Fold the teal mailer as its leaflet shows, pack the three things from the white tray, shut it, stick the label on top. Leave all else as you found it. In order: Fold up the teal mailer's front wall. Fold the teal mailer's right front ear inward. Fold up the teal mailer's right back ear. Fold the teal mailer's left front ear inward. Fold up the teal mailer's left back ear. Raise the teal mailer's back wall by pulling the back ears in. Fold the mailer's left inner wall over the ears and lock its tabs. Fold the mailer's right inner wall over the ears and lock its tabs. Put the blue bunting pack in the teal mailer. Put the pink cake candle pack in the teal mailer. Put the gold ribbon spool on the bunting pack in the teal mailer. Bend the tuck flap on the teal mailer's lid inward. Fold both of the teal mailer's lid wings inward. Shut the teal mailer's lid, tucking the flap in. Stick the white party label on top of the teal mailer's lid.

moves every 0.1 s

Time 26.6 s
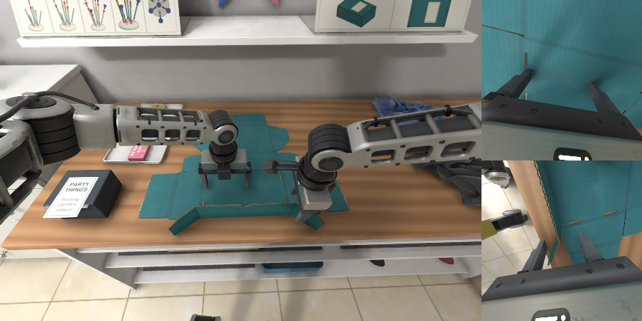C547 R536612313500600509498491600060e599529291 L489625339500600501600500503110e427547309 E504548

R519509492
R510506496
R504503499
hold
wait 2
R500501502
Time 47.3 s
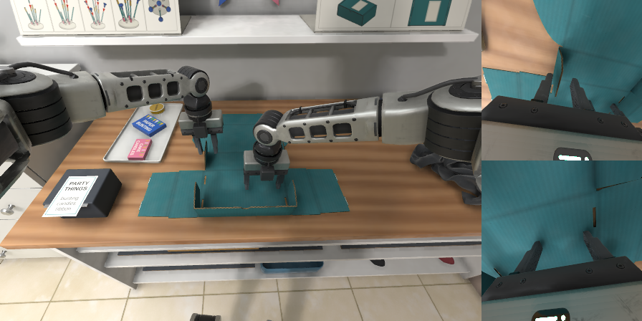C547 R515624337500600500600500503081e571538303 L473612361505600491600495503036e428540311 E504548

L490510509491500504500
L495506506494500502500
L497504504497500501500
L499503502499500501500
hold
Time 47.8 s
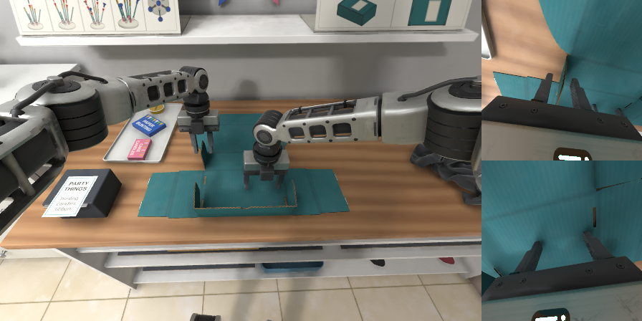C547 R515624337500600500600500503081e571538303 L470614364501598481600500503036e438543312 E504548

hold
hold
L501501503500500500482
L501501503500501500465
L502502503
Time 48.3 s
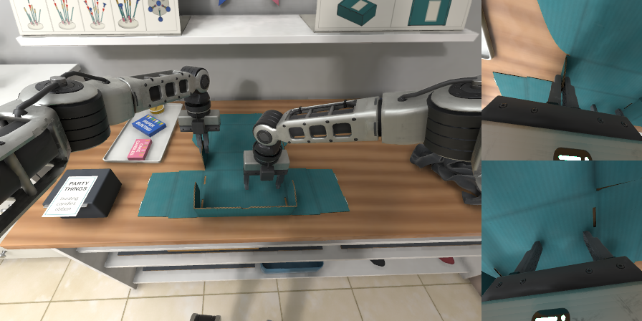C547 R515624337500600500600500503081e571538303 L471614364501598482600500503002e439543312 E504548

hold
hold
hold
L500500501506501500500
L500497499512501500500
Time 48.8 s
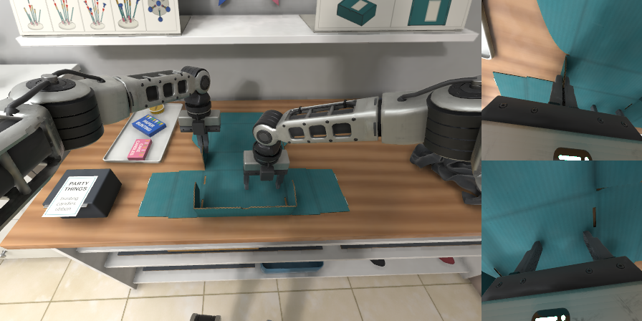C547 R515624337500600500600500503081e570538303 L471613364500599487600501502002e437542312 E504548

L500496497516501500500
L500496496517501500500e463484493
L500496495518501500500
L500497495518501500500
L500497495518501500500
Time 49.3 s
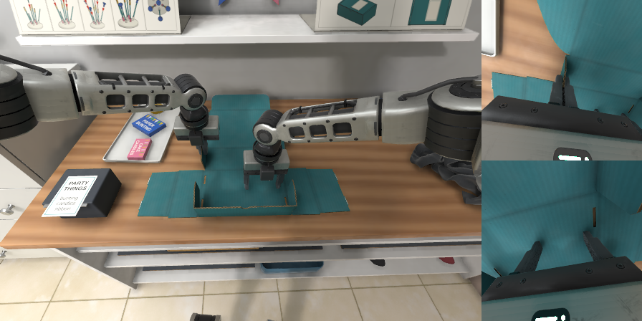C547 R515623337500600500600500503081e571538303 L471610360499598518600500503002e418535309 E504548

R501513500500500500493 L500497495518501500500
R501505500499500500500e499499500 L500498494518501500500
R501493500498500500486e500494501 L500499494518501500500
R500473501497500500500e504484500 L500499493518500501500
R500452503497500500487e506473500 L500500491518500501500
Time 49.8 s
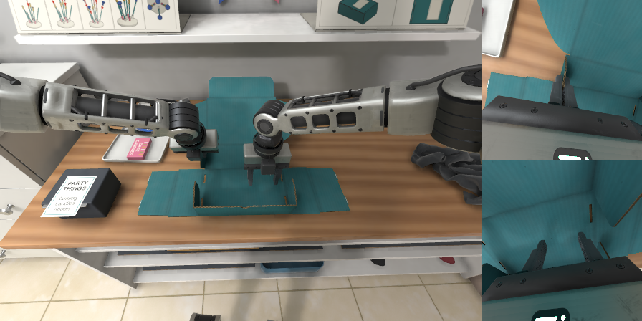C548 R515616337500600497600500503048e571534303 L471609355499587549600500502002e410533304 E504548

R505447508495500500500 L501500491518500501500
R512453514492500500492 L500501491517500500500
R522470523490501500500 L501501494512501500500e497506498
R530490531489500499500 L500501497506501500500
R530503529489500499500
